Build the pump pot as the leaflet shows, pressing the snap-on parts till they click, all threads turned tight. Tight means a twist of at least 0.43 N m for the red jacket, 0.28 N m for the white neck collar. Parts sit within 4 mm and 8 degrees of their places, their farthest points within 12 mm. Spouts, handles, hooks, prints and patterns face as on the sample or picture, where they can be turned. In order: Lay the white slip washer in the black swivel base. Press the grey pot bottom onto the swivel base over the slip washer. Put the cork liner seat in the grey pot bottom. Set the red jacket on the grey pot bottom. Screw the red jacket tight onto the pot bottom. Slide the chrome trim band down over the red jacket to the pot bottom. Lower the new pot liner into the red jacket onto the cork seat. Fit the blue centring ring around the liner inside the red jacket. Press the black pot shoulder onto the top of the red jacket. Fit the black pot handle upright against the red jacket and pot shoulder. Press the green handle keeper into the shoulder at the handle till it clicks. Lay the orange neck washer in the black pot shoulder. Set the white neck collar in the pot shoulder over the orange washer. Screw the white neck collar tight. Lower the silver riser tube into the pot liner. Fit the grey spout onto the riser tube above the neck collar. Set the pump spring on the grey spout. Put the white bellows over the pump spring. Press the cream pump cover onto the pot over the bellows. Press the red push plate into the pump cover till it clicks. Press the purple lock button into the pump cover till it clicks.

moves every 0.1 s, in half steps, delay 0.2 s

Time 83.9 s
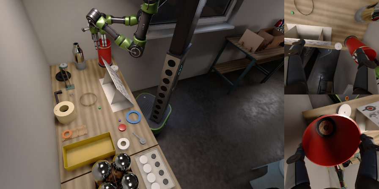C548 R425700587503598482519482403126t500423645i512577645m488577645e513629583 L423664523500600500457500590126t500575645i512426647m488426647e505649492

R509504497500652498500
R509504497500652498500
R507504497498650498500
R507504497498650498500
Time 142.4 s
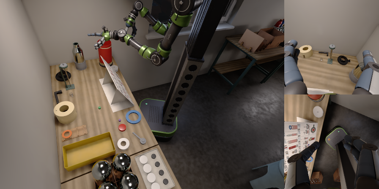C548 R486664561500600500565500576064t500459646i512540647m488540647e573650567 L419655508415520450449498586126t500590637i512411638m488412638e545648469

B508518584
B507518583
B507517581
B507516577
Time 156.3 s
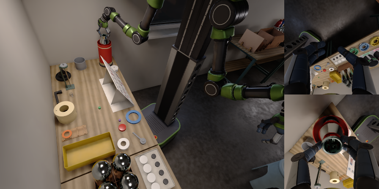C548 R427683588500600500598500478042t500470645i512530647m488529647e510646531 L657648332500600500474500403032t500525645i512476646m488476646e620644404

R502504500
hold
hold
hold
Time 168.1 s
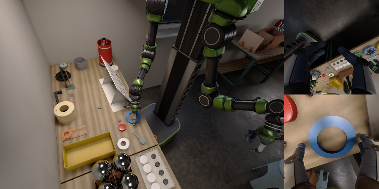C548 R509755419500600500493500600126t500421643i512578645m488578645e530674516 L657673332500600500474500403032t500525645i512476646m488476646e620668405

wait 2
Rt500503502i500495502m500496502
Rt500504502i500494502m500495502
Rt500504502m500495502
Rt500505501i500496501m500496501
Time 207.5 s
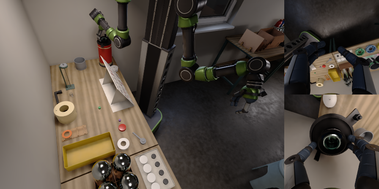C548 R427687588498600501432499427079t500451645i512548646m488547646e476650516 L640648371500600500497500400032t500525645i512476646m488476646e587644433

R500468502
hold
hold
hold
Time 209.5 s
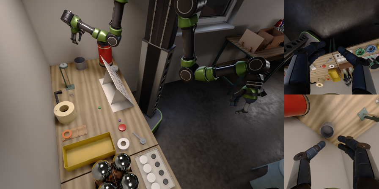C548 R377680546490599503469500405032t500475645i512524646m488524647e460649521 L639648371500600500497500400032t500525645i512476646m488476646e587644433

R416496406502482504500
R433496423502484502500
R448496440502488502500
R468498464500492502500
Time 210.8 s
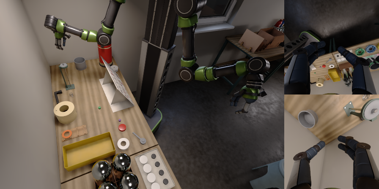C548 R356679523487599504484501401032t500474645i512524646m488524647e443645515 L639648371500600500497500400032t500525645i512476646m488476646e587644433

R500564502e502554500 L502564502e496556504
R500562502e502556500 L500562502e496556504
R500560502e502556500 L500560502e498556502
R502556502e502556500 L502554502e500556500
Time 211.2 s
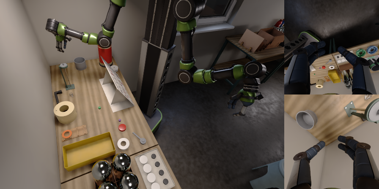C548 R356685523487599504484501401032t500474645i512524646m488524647e444651515 L639654371500600500497500400032t500525645i512476646m488476646e587650433

R502556502e502556500 L502554504e500556500
R502554502e500556500 L502554504e500556500
R502548502e498556500 L502548502e502554498
R500536502e496550500 L500536502e506548494
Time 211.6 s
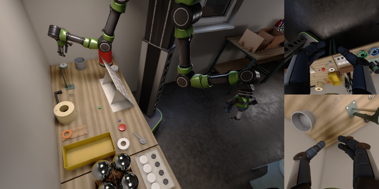C548 R356696523487599504484501401032t500474645i512524646m488524647e444660515 L639665371500600500497500400032t500525645i512476646m488476646e586660434

R500520502
hold
hold
hold
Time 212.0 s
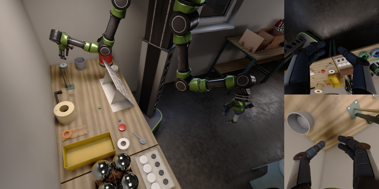C548 R356703523487599504484501401032t500474645i512524646m488524647e443669515 L639672371500600500497500400032t500525645i512476646m488476646e587668433

R481500479500496502500 L502502502
R461498451502490502500
R441496420504484504500
R433498399504480504500
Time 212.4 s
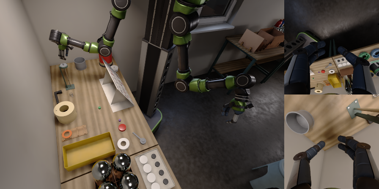C548 R355703522486599503485501401032t500474645i512524646m488524647e443669515 L639672371500600500497500400032t500525645i512476646m488476646e587668433

R440502382506478504500
R457508371506474502500
R481516366508472503500
R503526366508468501500
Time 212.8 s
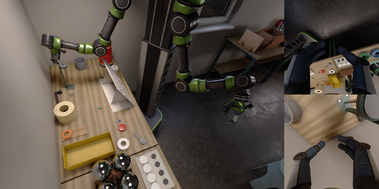C548 R344703505484599505496504400032t500474645i512524646m488524647e435665509 L639672371500600500497500400032t500525645i512476646m488476646e587668433

R517538369508468501500
R527554376508466501500
R530574390506468500500
R530594408504470498500
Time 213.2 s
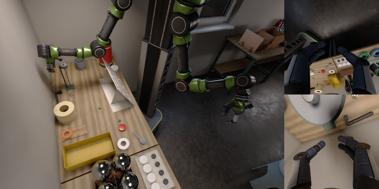C548 R344708483483598507514510401032t500474645i512524646m488524647e433663500 L639672371500600500497500400032t500525645i512476646m488476646e587668433

R529612434500472494500
R523624457497474490500
R511624483493476487500
R500616504489478485500
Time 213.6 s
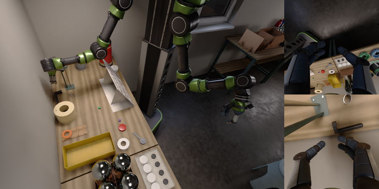C548 R349724468483598507531512406032t500474645i512524646m488524647e435662495 L639673371500600500497500400032t500525645i512476646m488476646e587668433

R491594517487482487500
R488570521487486489500
R493542516490492493500
R497520510494496496500
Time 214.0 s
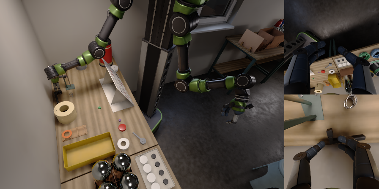C548 R349742468491600500542504410032t500474645i512524646m488524647e432661494 L639672371500600500497500400032t500525645i512476646m488476646e587668433

hold
hold
hold
R500524502500494500500
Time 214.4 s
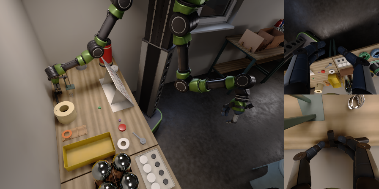C548 R348746469494600497545500411032t500474645i512524646m488524647e430660495 L639672371500600500497500400032t500525645i512476646m488476646e587668433

R498548504500488500500
R500560504
R500552504
R502534502
hold
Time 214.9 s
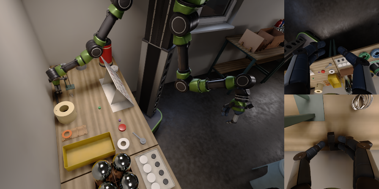C548 R348752469494600497549500413032t500474645i512524646m488524647e428658494 L639672371500600500497500400032t500525645i512476646m488476646e587668433

hold
hold
hold
hold
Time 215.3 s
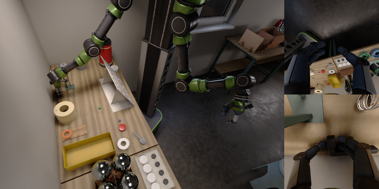C548 R348756469494600497549500413032t500474645i512524646m488524647e425656492 L639672371500600500497500400032t500525645i512476646m488476646e587668433

Rt500505500i500496500m500495500
hold
R500498502i500496500m500495500
Rt500505500i500496500m500495500
Rt500505500i500496500m500495500
Rt500505500i500496500m500495500
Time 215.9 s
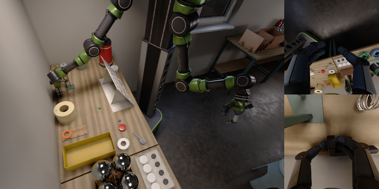C548 R348756469494600497549500413024t500479645i512521646m488520647e425656492 L639672371500600500497500400032t500525645i512476646m488476646e587668433

Rt500505500i500496500m500495500
Rt500499500i500501500m500495500
Rt500503499i500498499m500497499
Rt500509496i500494498m500494497
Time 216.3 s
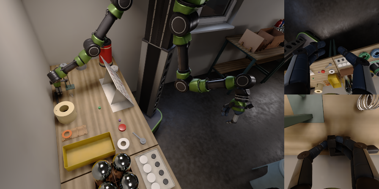C548 R348756469494600497549500413016t500483646i512517647m488515647e425656492 L639672371500600500497500400032t500525645i512476646m488476646e587668433

Rt500516493i500489496m500490495
hold
R510498497i500489496m500489495
R529498488500504500500t500513495m500489496
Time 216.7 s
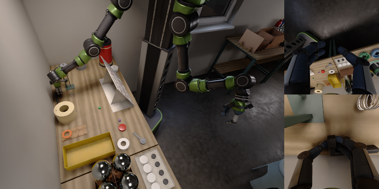C548 R348756469494600497549500413013t500485645i512517646m488514646e425656492 L639672371500600500497500400032t500525645i512476646m488476646e587668433

R550498477500506500500
R560498470500508500500
R564500470500508500500t500511496i500491497m500491497
R562500472500508500500t500509497i500492498m500493498
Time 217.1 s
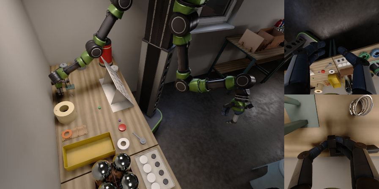C548 R352756467494600497548500412013t500485644i512516646m488514646e428658492 L639672371500600500497500400032t500525645i512476646m488476646e587668433

R548500479
R529500486
Rm500492497
hold
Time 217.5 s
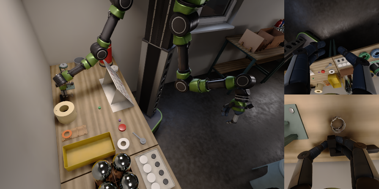C548 R362756462493600497544501410014t500485645i512517646m488514646e436662493 L640673371500600500497500400032t500525645i512476646m488476646e587668433

hold
hold
Rt500505499i500496499m500496499
Rt500501500i500500501m500500501
Rt500499500i500502500m500502500
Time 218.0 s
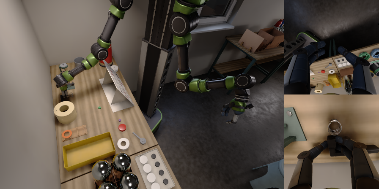C548 R363756462494600497544500410014t500484645i512516646m488514646e437663493 L639673371500600500497500400032t500525645i512476646m488476646e587668433

R500494502t500497500i500503500m500503500
R500476502t500496499i500504499m500504499
R500454502t500494500i500505500m500507500
R500448498500492500500m500506500
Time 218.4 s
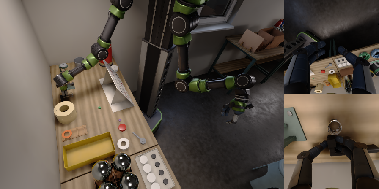C548 R363756462494600497544500410018t500482645i512519647m488516647e437663493 L639673371500600500497500400032t500525645i512476646m488476646e587668433

R502454494500480500500i500502500
R503470486502464500500
R503486480502450500500t500499500
R502494474502438500500
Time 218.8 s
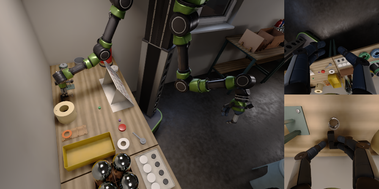C548 R363748461494600497549500413028t500477645i512523647m488522647e441665495 L640673371500600500497500400032t500525645i512476646m488476646e587668433

R502500470502432498500
R502498468504428498500
R502498468504426500500
R502500470502426500500
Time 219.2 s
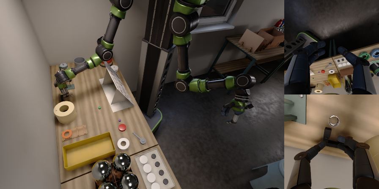C548 R363747457495600497572501431029t500476645i512523646m488523647e444667497 L639673371500600500497500400032t500525645i512476646m488476646e587668433

R502500470502426500500
R502498468502426500500
R502498468502426500500
R502500468502426498500
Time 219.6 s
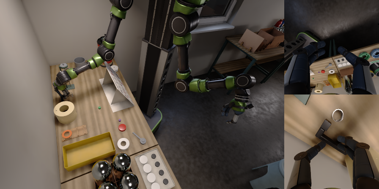C548 R364747451497600497594502467029t500476645i512523646m488523647e447668499 L640673371500600500497500400032t500525645i512476646m488476646e587668433

R502500470502426498500
R500498472502430500500
R500498474502436500500
R502498478502448500500
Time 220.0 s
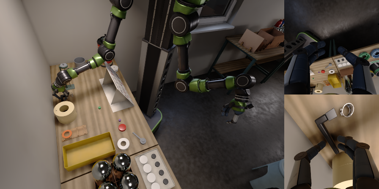C548 R365747446499600498600501508029t500476645i512523646m488523647e448668499 L639673371500600500497500400032t500525645i512476646m488476646e587668433

R501498484502460500500
R501500492500474500500
hold
hold
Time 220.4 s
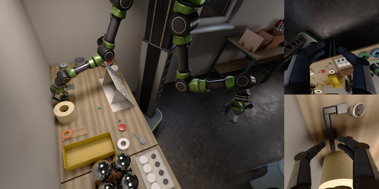C548 R365747441500600500591500541029t500476645i512523646m488523647e447668499 L639673371500600500497500400032t500525645i512476646m488476646e587668433

hold
hold
R504520496
R507540492500498500500
R505550492
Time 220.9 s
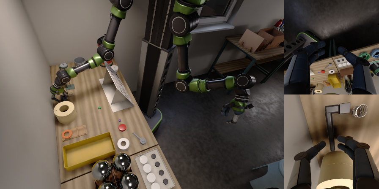C548 R365747441500600500589500545029t500476645i512523646m488523647e447668499 L639673371500600500497500400032t500525645i512476646m488476646e587668433

R502546496
R500530500
R502516502
hold
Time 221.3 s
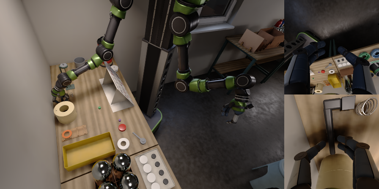C548 R365754440500600500589500546029t500476645i512523646m488523647e445667497 L639673371500600500497500400032t500525645i512476646m488476646e587668433

hold
hold
Rt500504500i500495500m500495500
hold
Rt500504500m500495500
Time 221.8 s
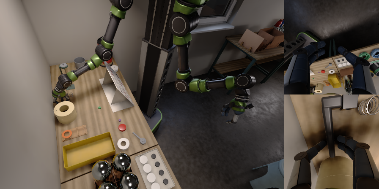C548 R365756440500600500589500546029t500476645i512523646m488523647e444666497 L640673371500600500497500400032t500525645i512476646m488476646e587668433

Rt500504500i500495500m500495500
Rt500504500i500495500m500495500
Rt500504500m500495500
Rt500504500i500495500m500495500
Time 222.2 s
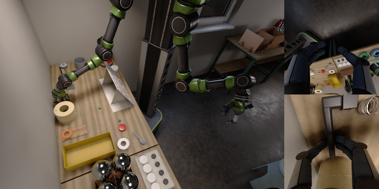C548 R365756440500600500589500546020t500481645i512518646m488518647e444666497 L639673371500600500497500400032t500525645i512476646m488476646e587668433

Rt500505498i500496498m500496498
Rt500517492i500487494m500487494
Rt500527485i500480490m500479489
R500486502t500529483i500477489m500477488 L488508503500506500500
R500464502t500528485m500476489 L468524502500518500500
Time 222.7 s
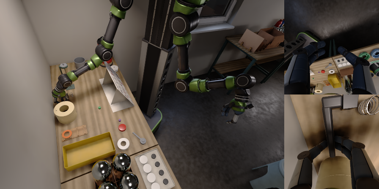C548 R365756440500600500589500546013t500484645i512514646m488514647e444666497 L639673371500600500497500400032t500525645i512476646m488476646e587668433

R500442504500502498500t500526486 L444546502502532500500
R501424508498506494500 L424562501502544500500
R505414516497516484500 L410574502502552502500
R510404527494530472500 L404580501500556502500
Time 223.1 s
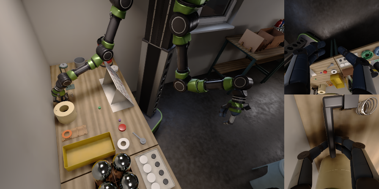C548 R365752440500600500589500545011t500486644i512514646m488514646e446667498 L635676371500600501489501401032t500525645i512476646m488476646e584669435

R524400530491540459500 L400582503500558502500
R540400525489548451500 L399582505500556502500
R560402508488550447500 L399582507500556502500
R575406491488552445500 L399580507500556502500
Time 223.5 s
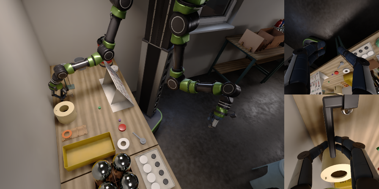C548 R367737443512599496594490533011t500486644i512514646m488514646e447668501 L620689371500600502460502408032t500525645i512476646m488476646e574672441

R586408474488550445500 L399580507498558502500
R595412464488550443500 L399580509498558502500
R599416457488550443500 L403578509498554502500
R604418453490550443500 L413570510498548502500
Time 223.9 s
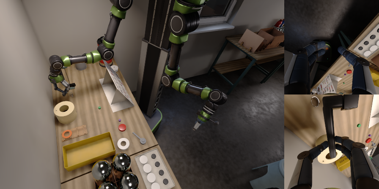C548 R379721442537591481593464508011t500486644i512514646m488514646e446668501 L603702372500600502433502426032t500525645i512476646m488476646e566674449

R604420449490548445500 L427558511496540502500
R604420449490548445500 L441546510498534502500
R604420447490548443500 L459532507498524500500
R604420447490548443500 L478518504
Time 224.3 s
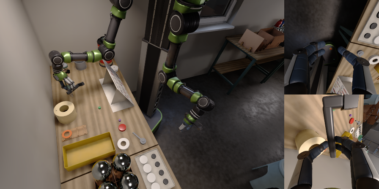C548 R395708434555575463577437487011t500486644i512514646m488514646e448669502 L588714373500600501414501448032t500525645i512476646m488476646e561674455

R600424449492544445500
R594428452492542447500
R581438460493536453500
R564450466495530462500
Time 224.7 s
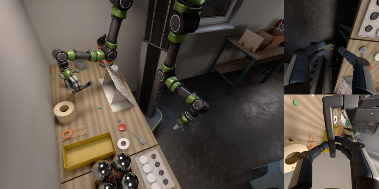C548 R412694425562554443549417474011t500486644i512514646m488514646e453670503 L583718374501600500409501457032t500525645i512476646m488476646e560674457

R546464477496520474500
R525480488497510484500
hold
R504496500
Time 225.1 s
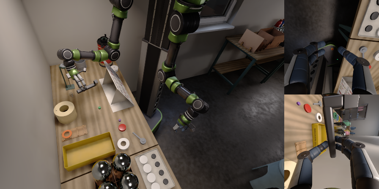C548 R424685418560538430524408470011t500486644i512514646m488514646e457672506 L583719374500600500409500458032t500525645i512476646m488476646e560674457

hold
hold
Rt500525487i500476489m500475488
hold
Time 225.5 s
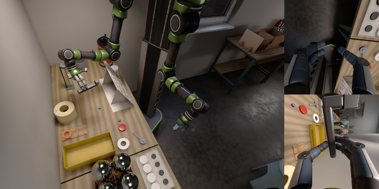C548 R425684418561536429520407470011t500486644i512514646m488514646e458672506 L583718373500600500409500457032t500525645i512476646m488476646e560674457

L500498502
R502498502
hold
L500498502
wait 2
B500500498
B499501494
B498501487
B496502479
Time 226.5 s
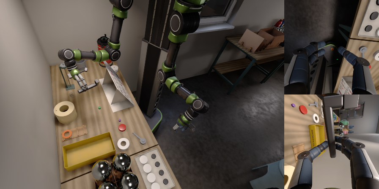C548 R425684418561536429520407470011t500485644i512514646m488514646e458672506 L583718373500600500409500457032t500525645i512476646m488476646e560674457

B495503471
B494504465
B493505459
B492505452
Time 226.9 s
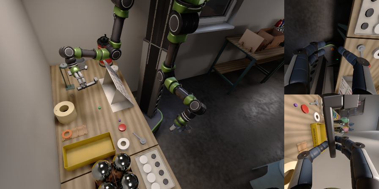C548 R422684423557536426519407469011t500485644i512514646m488514646e460672511 L578718372500600500408500462032t500525645i512476646m488476646e559674456

B492506446
B491507441
B490507436
B489507431
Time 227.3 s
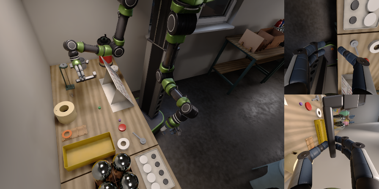C548 R416684442545536418514407467011t500485644i512514646m488514646e465672522 L562718367500600500403500476032t500525645i512476646m488476646e556674454

B488508427
Ri500476488 B487509423
B487509420
B487510418
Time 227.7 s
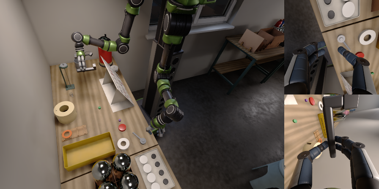C548 R411684464530536412508407465011t500485644i512514646m488514646e476672536 L542718365500600500400500494032t500525645i512476646m488476646e551674451

B487510417
B487510416
B487509415
B487510415
